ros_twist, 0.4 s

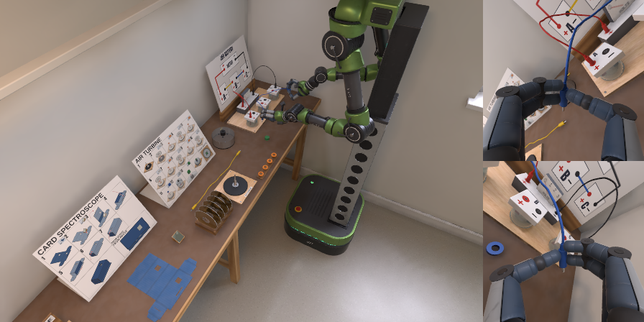R 421 -151 980, 91 -12 -40, 27 -58 77, 4, tips 0 -12 127, 12 9 129, -12 10 130. L 443 149 983, 96 7 -26, -17 -57 -80, 4, tips 0 12 127, 12 -9 130, -12 -10 130. Base. Camera -161 1421 2138, 34 -59 -73, -87 -48 -2

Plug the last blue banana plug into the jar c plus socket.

right_twist: {linear: {x: 0.063, y: -0.026, z: 0.002}, angular: {x: 0.44, y: -0.42, z: -0.39}}
right_gripper: {position: 0.000}
right_thumb: {thumb_x: 0.000, thumb_y: 0.000, thumb_z: 0.000}
right_index: {index_x: 0.000, index_y: 0.000, index_z: 0.000}
right_middle: {middle_x: 0.000, middle_y: 0.000, middle_z: 0.000}
left_twist: {linear: {x: 0.047, y: -0.087, z: 0.000}, angular: {x: -0.54, y: -0.28, z: 0.11}}
left_gripper: {position: 0.000}
left_thumb: {thumb_x: 0.000, thumb_y: 0.000, thumb_z: 0.000}
left_index: {index_x: 0.000, index_y: 0.000, index_z: 0.000}
left_middle: {middle_x: 0.000, middle_y: 0.000, middle_z: 0.000}
cmd_vel: {linear: {x: 0.000, y: 0.000}, angular: {z: 0.000}}
